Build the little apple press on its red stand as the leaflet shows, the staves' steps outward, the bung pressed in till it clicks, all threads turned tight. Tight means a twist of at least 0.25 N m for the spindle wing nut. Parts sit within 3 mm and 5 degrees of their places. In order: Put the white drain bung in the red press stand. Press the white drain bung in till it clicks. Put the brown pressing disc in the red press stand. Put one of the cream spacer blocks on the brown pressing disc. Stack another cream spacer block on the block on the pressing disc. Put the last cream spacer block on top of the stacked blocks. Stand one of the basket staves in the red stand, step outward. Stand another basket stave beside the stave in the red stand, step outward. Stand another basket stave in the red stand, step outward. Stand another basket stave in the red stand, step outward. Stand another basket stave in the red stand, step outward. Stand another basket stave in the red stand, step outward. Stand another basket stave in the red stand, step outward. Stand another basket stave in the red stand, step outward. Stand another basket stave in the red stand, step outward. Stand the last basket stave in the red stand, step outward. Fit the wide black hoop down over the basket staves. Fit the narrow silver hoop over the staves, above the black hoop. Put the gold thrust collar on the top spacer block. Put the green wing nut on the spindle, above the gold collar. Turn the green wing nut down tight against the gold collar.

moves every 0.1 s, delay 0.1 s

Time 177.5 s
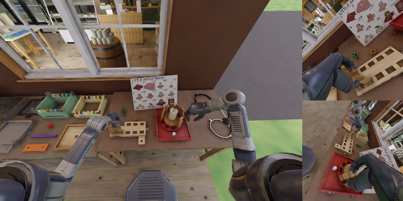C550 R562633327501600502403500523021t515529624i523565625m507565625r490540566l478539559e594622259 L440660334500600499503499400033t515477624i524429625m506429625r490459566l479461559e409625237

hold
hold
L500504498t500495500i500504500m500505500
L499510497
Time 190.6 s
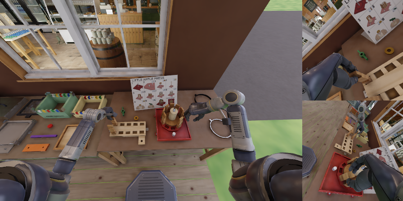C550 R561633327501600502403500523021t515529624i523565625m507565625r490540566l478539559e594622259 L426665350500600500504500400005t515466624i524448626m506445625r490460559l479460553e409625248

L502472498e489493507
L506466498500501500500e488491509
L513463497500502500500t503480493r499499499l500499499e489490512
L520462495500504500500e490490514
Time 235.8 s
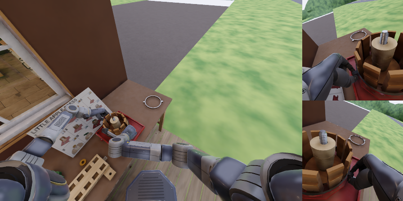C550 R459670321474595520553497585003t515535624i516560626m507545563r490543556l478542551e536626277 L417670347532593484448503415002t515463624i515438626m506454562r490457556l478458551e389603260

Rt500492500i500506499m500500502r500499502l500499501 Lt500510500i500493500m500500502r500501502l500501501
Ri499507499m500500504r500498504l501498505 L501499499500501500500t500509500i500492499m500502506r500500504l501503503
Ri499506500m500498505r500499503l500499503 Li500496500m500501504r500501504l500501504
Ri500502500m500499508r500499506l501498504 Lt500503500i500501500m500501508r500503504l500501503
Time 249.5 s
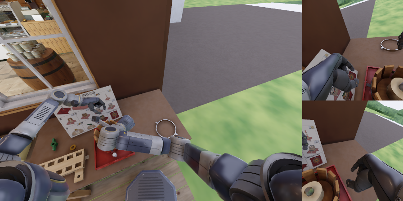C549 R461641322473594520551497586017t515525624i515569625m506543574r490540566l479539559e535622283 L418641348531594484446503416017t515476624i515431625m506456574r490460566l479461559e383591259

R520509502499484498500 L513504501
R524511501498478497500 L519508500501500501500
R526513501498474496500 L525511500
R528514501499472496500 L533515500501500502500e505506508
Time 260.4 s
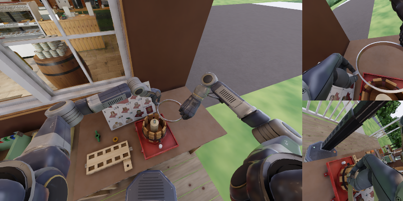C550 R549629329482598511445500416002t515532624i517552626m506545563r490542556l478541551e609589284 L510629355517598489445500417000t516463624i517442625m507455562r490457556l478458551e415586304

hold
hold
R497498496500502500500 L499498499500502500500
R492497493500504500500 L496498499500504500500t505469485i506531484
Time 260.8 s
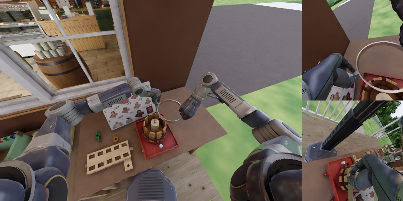C550 R549629328483598511444500417002t515532624i517552626m506545563r490542556l478541551e609589283 L510629355517598488444500417000t516463624i517442625m507455562r490457556l478458551e415586304

R485497489500507500500 L493497499500507500500
R479496485500511500500 L490496499500511500500
R473495481501514500500 L488495499500515500500
R468494478501516500500e501509490 L487495499500517500500
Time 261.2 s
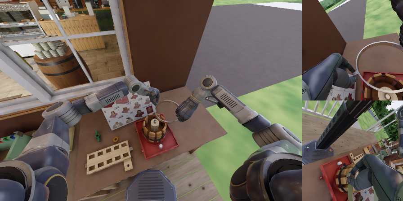C550 R541628322485598514432500427002t515532624i517552626m506545563r490542556l478541551e610593279 L506628355515598486431500427000t516463624i516442625m507455562r490457556l478458551e413586303

R465494477500518500500e500508492 L488494499500518500500
R463495477500519500500e498509495 L488495498500519500500
R464498479500518500500e496509498 L489497497500518500500
R466501482500517500500i507467481r500501499e494509500 L490501497500516500500
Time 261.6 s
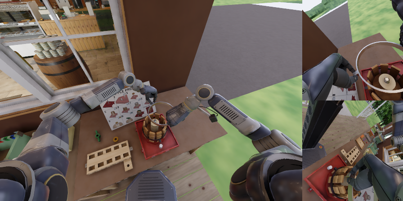C550 R525627314490598518414500449002t515532624i517552626m506545563r490542556l478541551e610596277 L501626354511598482414500449000t516463624i516442625m507455562r490457556l478458551e413586302

R472508485500514500500e493510499 L492509497500514500500
R479516488500510500500e494512497 L494517496500511500500
R487523491500506500500e495513493 L497523497501506500500
R493526495500503500500e496513491 L498526499501503501500
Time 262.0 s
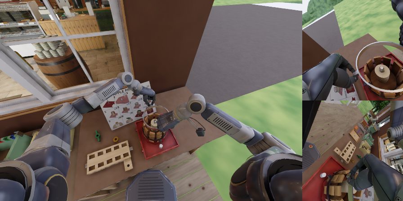C550 R516634309493598520407500464002t515532624i516552626m506545563r490543556l478541551e607602275 L499634353509598481407501464000t516463624i516442625m507455562r490457556l478458551e414590301

R497525497e497511491 L499524499
R500521497500500500500e498508492 L499520499
R501514498 L499513499
R501508498 L499507500500500500500
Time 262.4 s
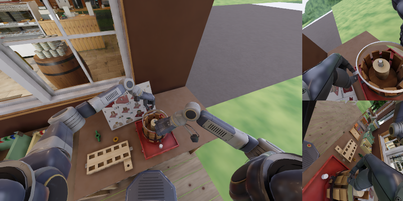C550 R515642309492598519406500466002t515532624i516552626m506545563r490543556l478541551e606605272 L498643353508598481406500465000t516463624i516442625m507455562r490457556l478458551e415594300

L499502500
R500501498
hold
hold
R501502498 L500500500
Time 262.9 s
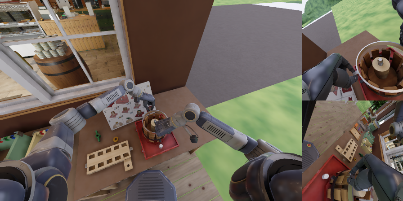C550 R515643309492598520406500466002t515532624i516552626m506545563r490543556l478541551e606606271 L498644353508598480406501466000t516463624i516442625m507455562r490457556l478458551e416594300

R500504499501499500500 L499501500501499500500
R500506499 L499502500502499500500
R500508498501500499500 L499503500502500500500
R500509498501500499500 L499505499
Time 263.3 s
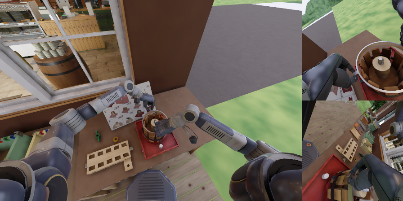C550 R514646309492597521406500466002t515532624i516553626m506545563r490543556l478541551e606607270 L498645353508598482406501465000t516463624i516442625m507455562r490457556l478458551e416595299

R500508498 L499506499
R501508499501499500500 L499507500
R501509499 L499507500
R501509498 L499507499
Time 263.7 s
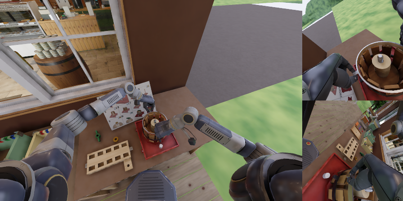C550 R514649309492597522406500465002t515532624i516552626m506545563r490543556l478541551e605608269 L498649353508598482406501465000t516463624i516442625m507455562r490457556l478458551e416597299

R501509498 L500508499
R500510498 L500508499
R500510498 L499507499e501500501
R501508498 L500506499
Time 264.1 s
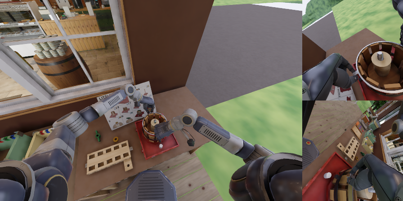C550 R514653309492597522406500465002t515532624i516552626m506545563r490543556l478541551e605609268 L498652353508598482406501465000t516463624i516442625m507455562r490457556l478458551e417598298

R501505498500499499500 L499504499501499501500
R504503499500496499500t506534485 L496501498501496500500
R505501500500493499500 L494499497500494500500
R501500499500499499500 L499499499500500500500
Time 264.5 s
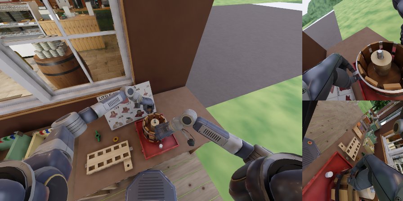C550 R515654309491597521408500461002t515532624i516553626m506545563r490543556l478541551e605609268 L497654353508598483408501461000t516463624i516442625m507455562r490457556l478458551e415599297

R496501497500507500500 L505499502500507500500t503469485
R495501496500507500500 L506499502500507500500
hold
R502501499500497499500 L497499499501498500500
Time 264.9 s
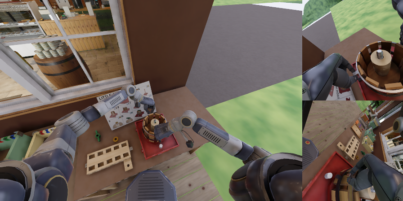C550 R513654309493597522405500468002t515532624i516552626m506545563r490543556l478541551e604610267 L499654353507598482405501468000t516463624i516442625m507455562r490457556l478458551e418598299

R504501500500494499500 L494499498500494500500
R503501499i507468482 L496499499500496500500
R501501498500501500500 L500500500500501500500
R500501498
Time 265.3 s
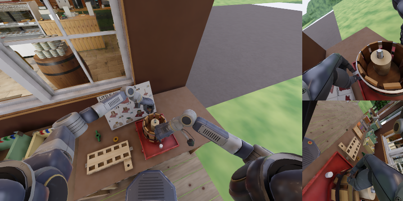C550 R514655309492597522406500465002t515532624i516553626m506545563r490543556l478541551e605610267 L498654353508598482406501465000t516463624i516442625m507455562r490457556l478458551e417599298

hold
L500499500
Ri507467481
R499499499500500500500 L499499499
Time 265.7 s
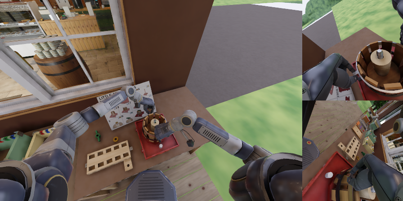C550 R514655309492597522406500465002t515532624i516553626m506545563r490543556l478541551e605610267 L498654353508598482406501465000t516463624i516442625m507455562r490457556l478458551e418599298

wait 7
Rt505532486i507468483 Lt504470486i506530485
R500500499t502516495i503484494 Lt502485494i503515494
R500502498500500499500t500499500i500501500 L499500500t500501500i500499500
Rt500498500i499501500 Lt500502500i500499500
R501502498t500497500i499502500 Lt499502500i499498500
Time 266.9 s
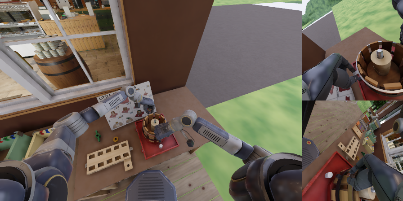C550 R514655309492597522406500465004t515531624i517554626m506545563r490543556l478541551e604610267 L498654354508598482406501465002t516464624i516441626m507455562r490457556l478458551e417599298

Rt500497499i499503499 Lt499503500i499497500
Rt500493500i498512499m500499503r500498502l500499502 Lt499509500i499492500m500501503r500501502l500501502
Rt500495500i498515498m500499504r500499504l501497503 Lt500508500m500501504r500503503l501503503
Rt500499501i499510500m500498506r500497505l501498505 Li500496500m500501508r500502506l501502505
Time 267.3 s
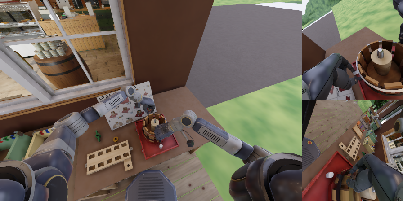C550 R514655309493597521406500465013t515525624i515562625m506544564r490542557l478541552e605610267 L498654354507598482406501465011t515470624i515435626m507456564r490458557l478459552e417599298

Rt500502500i500503500m500500507r500499506 Lr500501504
Rm500500505l500500503
Ri500498500m500501504r500501503 Lm500500502r500500502l500500502
Rr500500502l500500502 L500499499m499500502r500500502
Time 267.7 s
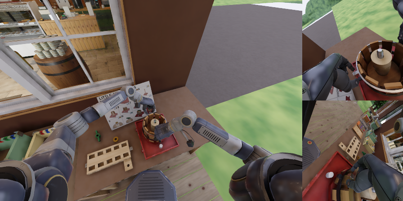C550 R514655309493597521406500465015t515526624i515568625m507543572r490541564l479539557e605610267 L498654354507598482406501465015t515474624i515432626m507456571r490460562l479461557e417599298

Rm500500502r500500502 Lm499500502r500500502l500500502
R499499499l500500502 Lm500500502r500500502l500500502
R499496499r500500501 L500496499m500500502r500500502
R500491499 L500491499
R500487499 L500487499
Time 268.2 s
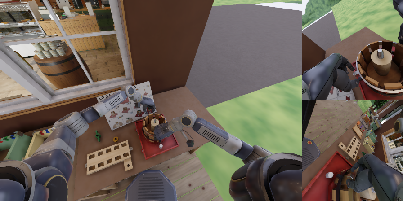C550 R514654309493597521406500465014t515526624i515567625m507543574r490540566l478539560e605609268 L498653354508598482406501465015t515474624i515432626m506457574r490460566l478461559e417598299

R500485499 L499485498
R500489499 L499488498
R500495499 L500494499
hold
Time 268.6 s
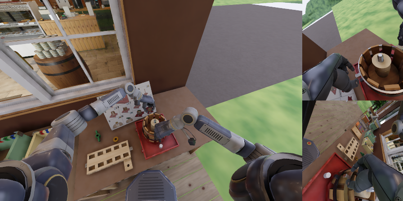C550 R514649309493597522406500465014t515526624i515567625m507543574r490540566l478539560e605608269 L498648353507598483406501465015t515474624i515432626m506457574r490460566l478461559e416597299

hold
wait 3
R500500498 L500500498
hold
hold
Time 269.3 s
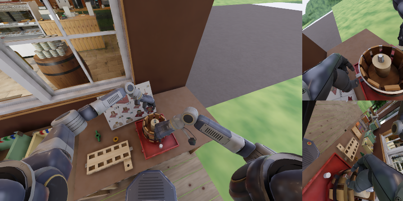C550 R515649309493597521406500465014t515526624i515567625m507543574r490540566l478539560e605608269 L498648353507598482406501465015t515474624i515432626m506457574r490460566l478461559e416597299

hold
L499497498
L499494498
L500491499
L500489499
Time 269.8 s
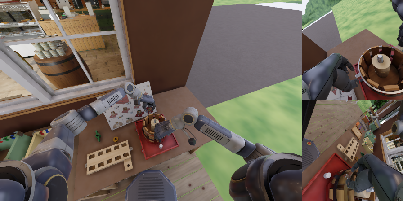C550 R515649309493597521406500465014t515526624i515567625m507543574r490540566l478539560e605608269 L498647353507598482406501465015t515474624i515432626m506457574r490460566l478461559e416596299

L500487499
L499488499
L499491499
L500493499
